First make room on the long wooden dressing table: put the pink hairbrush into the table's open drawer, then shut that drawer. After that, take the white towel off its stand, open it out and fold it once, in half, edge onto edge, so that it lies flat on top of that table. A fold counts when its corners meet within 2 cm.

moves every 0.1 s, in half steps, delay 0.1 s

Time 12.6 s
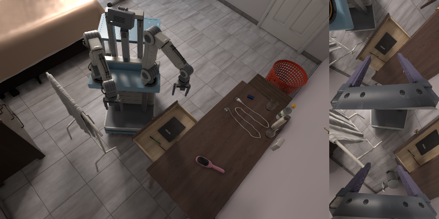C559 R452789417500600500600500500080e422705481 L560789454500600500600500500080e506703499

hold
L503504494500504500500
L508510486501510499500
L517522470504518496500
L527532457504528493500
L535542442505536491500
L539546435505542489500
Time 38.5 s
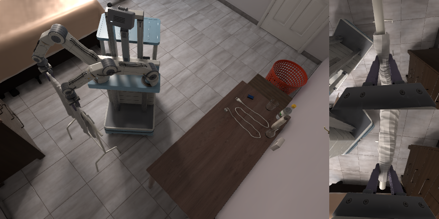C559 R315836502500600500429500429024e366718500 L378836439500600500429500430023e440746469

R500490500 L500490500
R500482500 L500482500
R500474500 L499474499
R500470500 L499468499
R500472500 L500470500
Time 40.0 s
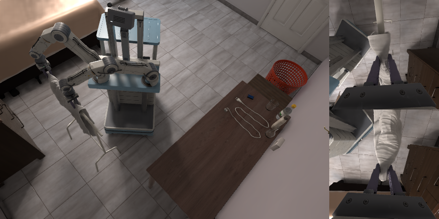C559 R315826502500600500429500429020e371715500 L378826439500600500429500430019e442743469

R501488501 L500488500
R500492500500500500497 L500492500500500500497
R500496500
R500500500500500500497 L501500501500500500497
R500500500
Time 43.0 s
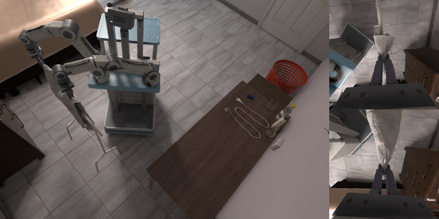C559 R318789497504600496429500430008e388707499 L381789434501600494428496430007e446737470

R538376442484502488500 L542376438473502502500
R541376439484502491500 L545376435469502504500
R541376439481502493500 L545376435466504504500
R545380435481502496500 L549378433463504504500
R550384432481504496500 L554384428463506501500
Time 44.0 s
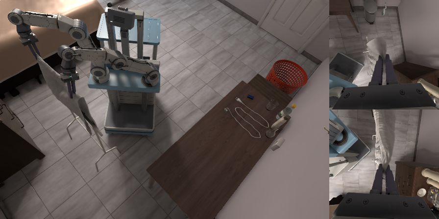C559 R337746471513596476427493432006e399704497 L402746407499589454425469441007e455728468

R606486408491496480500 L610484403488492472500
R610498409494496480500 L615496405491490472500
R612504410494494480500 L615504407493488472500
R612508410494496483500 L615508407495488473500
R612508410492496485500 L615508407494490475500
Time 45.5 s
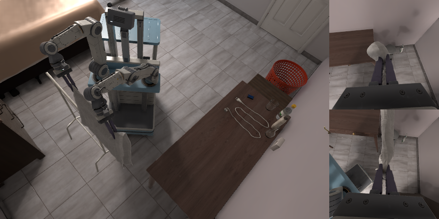C559 R404746417539583460429499430006e417703505 L470746349544569443425494434007e474734443

R624510424487508482500 L606510410487504485500
R624512427488508481500 L606510410487506485500
R627512430489508479500 L603510411485506483500
R627512430489508479500 L603510411485508483500
R628512431489508479500 L602510412483510484500
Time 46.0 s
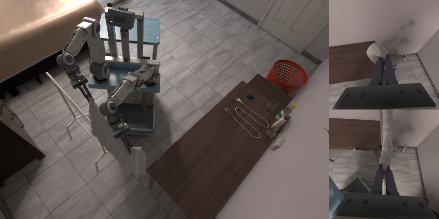C559 R429748402546574452426503433006e415703505 L492749331550559436423496436007e484737436

R627512432491508480500 L602510412481510485500
R627512432491508480500 L602512412481512485500
R625512431491508480500 L602510412478514485500
R628512431491508480500 L602510412477516484500
R627512432491508480500 L601510413474518484500
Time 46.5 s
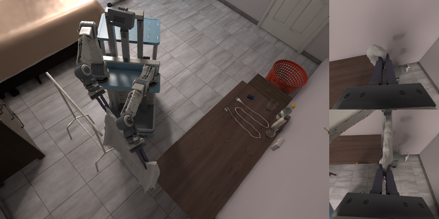C559 R458751387553564445423510437006e415703494 L515751311550544425417497444007e496744428

R620512434491510483500 L598512416474520484500
R611510440491510483500 L592508422474522484500
R590506451493508487500 L575504438477520487500
R565506463493506490500 L554504454483516489500
R538502478 L530502474487510493500
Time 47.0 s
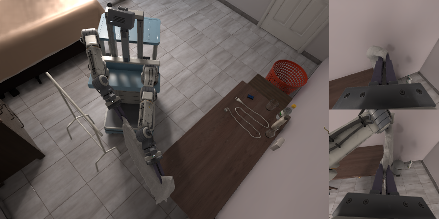C559 R481753375556555439421515441006e420705482 L533754296542526413410498456007e507753423

hold
hold
hold
hold
hold
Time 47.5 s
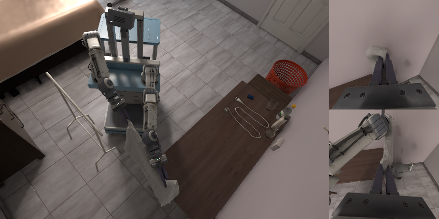C559 R484754373557553437421516441006e421706480 L535754294540521411409498459007e508754423

hold
hold
hold
hold
hold
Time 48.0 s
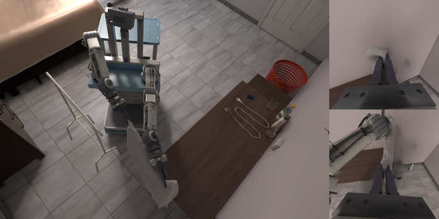C559 R485754373557553437421516441006e421706480 L535754294540521411409498459007e508754423

hold
hold
hold
hold
R496504499 L500502500
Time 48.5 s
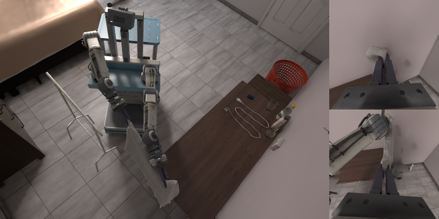C559 R484754373557553437421516441006e421706480 L535754294540521411409498459007e508754423

R496516499e500516500 L500514500e500522497
R496532499e500532500 L500532500e500542497
R496552499e500550500 L501552499e500556497
R494564497e500556500 L501566499e500554500
R496568499e500558497 L500566500e500552503
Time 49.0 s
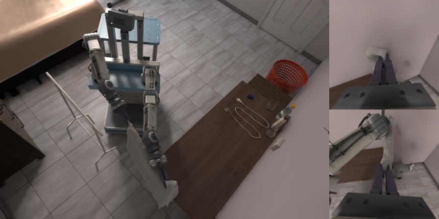C559 R485759373557553437421516441006e421712480 L535760294540521411409498459007e508760423

R494566497e499558499 L500564500e500552503
R496560499e500556500 L500558500500500500500e500556500
R496556499e499554501 L500556500e500556500
R496554499e499554501 L500554500e501558499
R496548499e499554501 L501548501e500564497
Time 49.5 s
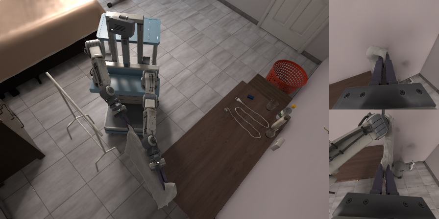C559 R485771373557553437421516441006e421721480 L535771294540521411409498459007e508769423

R496534499e497548503 L500534500e500562494
hold
hold
hold
hold
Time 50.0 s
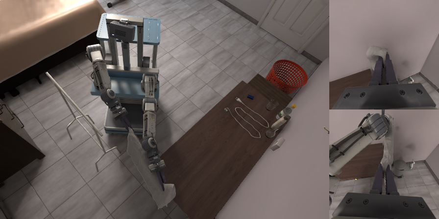C559 R485777373557553437421516441006e421730480 L535778294540522411409498459007e508778423

L501500499
hold
hold
hold
R514502502497498500500 L518502501499498499500
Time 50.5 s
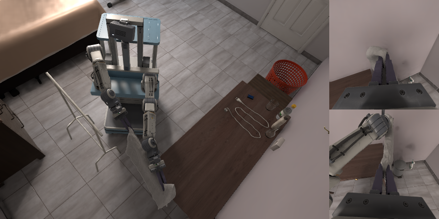C559 R485777373557553437421516441006e421730480 L535778294540522411409498459007e508779423

R538504506497494500500 L537504502
R575508510494490500500 L567506502499496499500
R604510515492488500500 L589508504497496497500
R624510517487486499500 L613510508497494497500
R634510519486486498500 L629510514496492496500
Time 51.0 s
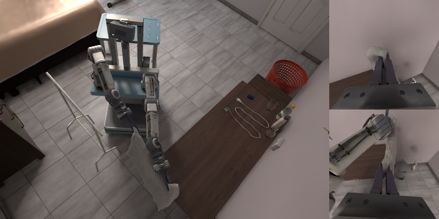C559 R497779375560551439424514437006e426731477 L546779294541520411410498457007e514779423

R629506514486486498500 L639506521496490496500
R619504510486488498500 L645506527496490496500
R606502507487490496500 L648502532496490496500
R598500504489490498500 L647502537494490497500
R589498502490492496500 L646500541493492496500
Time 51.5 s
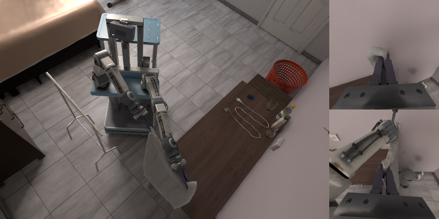C559 R520780377566546440429510430006e434734472 L571780298546518413412499453007e524780424

R584496502490492496500 L644500545491492497500
R581502505493490496500 L643504552494490497500
R577510509496488496500 L638514558497488500500
R576532525500486500500 L625536563504486504500
R576554539506482503500 L611558566510486510500
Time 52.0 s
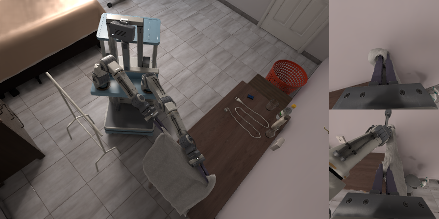C559 R537781378571541443434509425006e443739468 L599781308552514416415498447007e537780428

R575574554510480507500 L595578568516486512500
R574588561513476507500 L583590570517486516500
R571594567514474508500 L576594571517486516500
R571598567516474507500 L574598573516484518500
R571598567516474507500 L574598573515484517500
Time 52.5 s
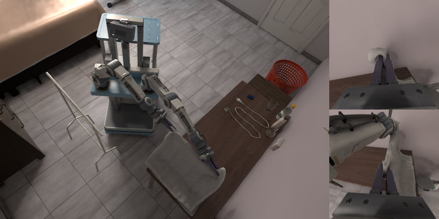C559 R552795389577547456445513417006e451745464 L618796321558527423420497440007e544776434

R573598569516472504500 L573598571513484518500
R571598570516470501500 L571598570509484520500
R570598569514470500500 L571598570506484520500
R570596569514468497500 L570596569503484520500
R569592567513468495500 L569592570501482520500
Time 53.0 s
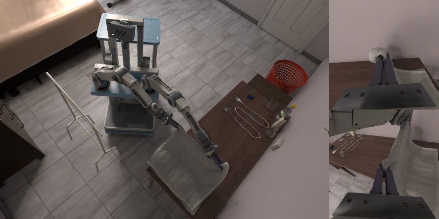C559 R567816402582553477461521410006e462755460 L633816336561540432428492431007e551778438

R566588564510466493500 L566588567499480521500
R563586565505466491500 L563586565496480521500
R560582562501466490500 L560582562495480520500
R558582560497468489500 L558582560492478520500
R558580560490468488500 L558580560491478522500
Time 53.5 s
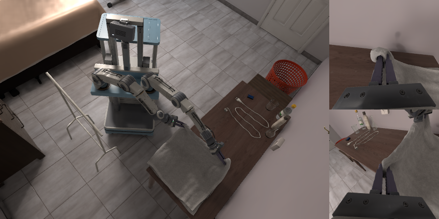C559 R580834416586550500484527405006e472770456 L646834349563549439439482422007e559784441

R558580560485468486500 L560580562489476520500
R558580560481470485500 L557580562489476520500
R557580559480472484500 L557580562488476519500
R557580562475476482500 L557578559486476517500
R557578559474478481500 L558578560485476516500
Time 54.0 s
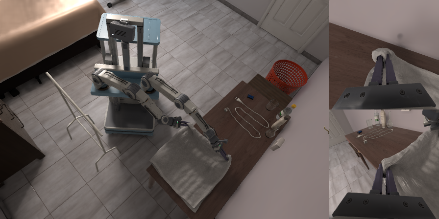C559 R592850428589543514507518402006e481789455 L658850361565554446456468416007e565794444

R556578561473482482500 L557578559483476515500
R554576556473488482500 L554574559482478513500
R545564551475492485500 L545564551483480509500
R535550539478496488500 L535550541486484506500
R522530523 L522530526
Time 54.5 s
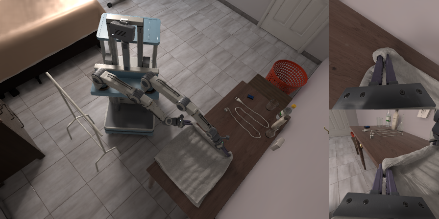C559 R603866440592536517519498402006e486811460 L669866373567555450474455415007e571808448

hold
L504504504
hold
hold
hold
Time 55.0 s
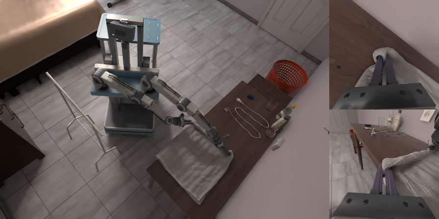C559 R606870442593534516520492402006e487817462 L672870376569554451478452415007e572812449

hold
hold
hold
R490486490504502501500 L493486490504504498500
R478472479509504505500 L481472479510508498500
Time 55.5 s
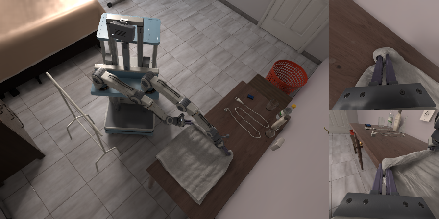C559 R606870442593534516520492402006e487817462 L672870376569554451478452415007e572812449

R462446462514510508500 L465446461515516495500
R449428449520516511500 L452426446521522492500
R439412440522522512500 L440412438524526487500
R431404433523528513500 L433404431524528484500
R430400431522534512500 L430400429522530480500
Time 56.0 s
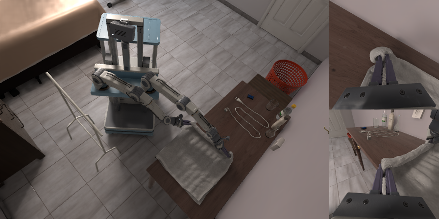C559 R599860435592537512512503401006e485799458 L665859369565557450467462414007e569803446

R427398429519538509500 L430398426519530480500
R427398429516540507500 L428398427516528477500
R426398427511540505500 L428398427513528477500
R426398430509540505500 L427396426511526477500
R426398430504538504500 L428396427508526477500
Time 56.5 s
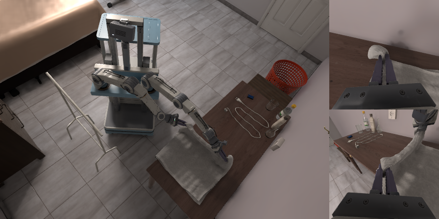C559 R585839420590542494486516402006e475772458 L651839354563554444445480419007e561788441

R424396432500536503500 L427396429504524479500
R426396433499534501500 L426396430501522479500
R424396432494530500500 L426394430498520479500
R424396432493528499500 L426394430495520482500
R424396432491526497500 L424394432492518482500
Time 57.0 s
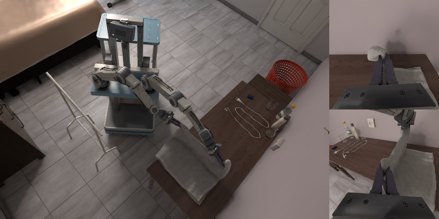C559 R569818406586544472462516409006e463755462 L636818339561546436431492428007e553779438

R424394432490526496500 L424394432488518483500
R423394433489524495500 L424394432485516483500
R423394433487522493500 L426392430483516484500
R423392433487522493500 L424394432481516482500
R424392432487522493500 L426394430478518482500
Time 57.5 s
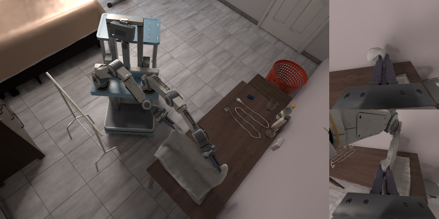C559 R554797392581539455448512416006e452744466 L621797325557534426422496438007e545774435

R427396434486520492500 L429398433475518482500
R432402438487518490500 L434406438474516481500
R445418451488516492500 L445424451477514484500
R458438463491512495500 L459442464480510486500
R474460478 L477466478
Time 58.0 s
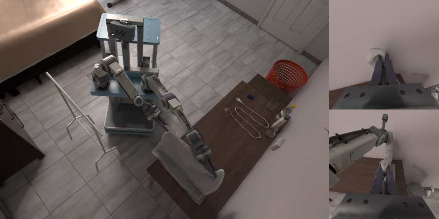C559 R540778379576530442437508423006e443739468 L606777313552515416415497447007e541777431

hold
hold
hold
hold
hold
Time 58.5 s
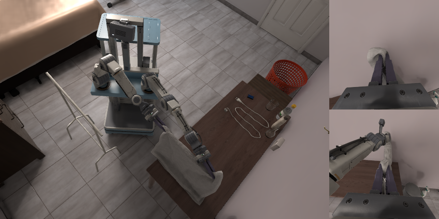C559 R537773377574528439435507424006e441738469 L603772310550509414413497450007e540778430

hold
hold
hold
hold
hold
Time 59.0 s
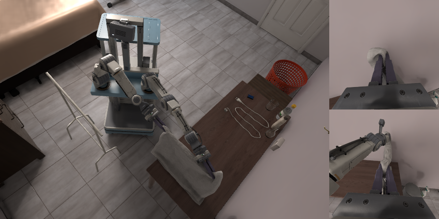C559 R537773377574528439435507425006e441738469 L603772310550509414413497450007e540778430

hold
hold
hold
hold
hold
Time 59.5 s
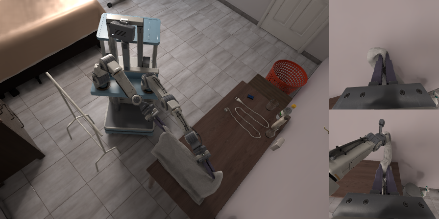C559 R537773377574528439435507425006e441738469 L603772310550509414413497450007e540778430

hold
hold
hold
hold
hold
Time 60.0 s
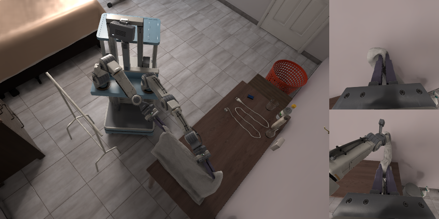C559 R537773377574528439435507425006e441738469 L603772310550509414413497450007e540778430

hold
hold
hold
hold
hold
